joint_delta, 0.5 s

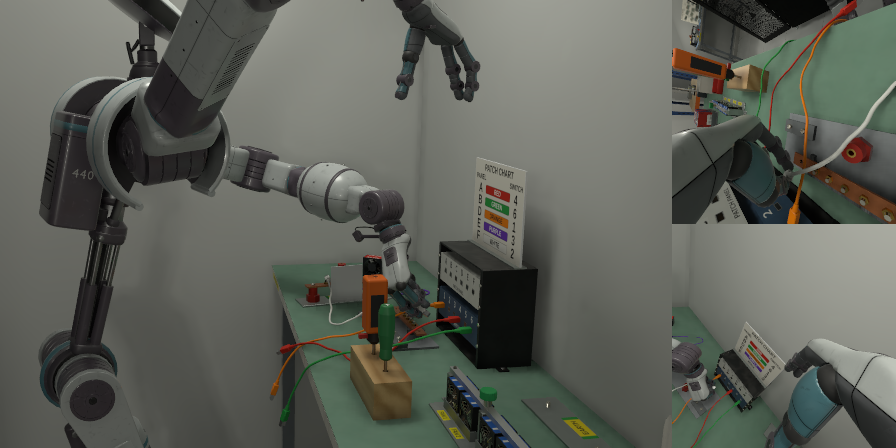R joints 19 122 22 123 108 -66 43, 500 -334 1456, 0 0 -100, 100 0 0, 119, tips 21 -14 152, 30 130 154, 6 130 155. L joints 86 25 -91 100 77 -51 -75, 646 -134 959, 61 -16 -78, 64 69 35, 0, tips 15 -49 151, 33 -71 155, 9 -54 80. Torso joints 544. Base. Camera -346 -1419 1470, 50 85 -19, 86 -50 2

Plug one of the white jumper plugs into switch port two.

R501500500500500500500500 L451517539507401586696501t510478492i496524488m500498499
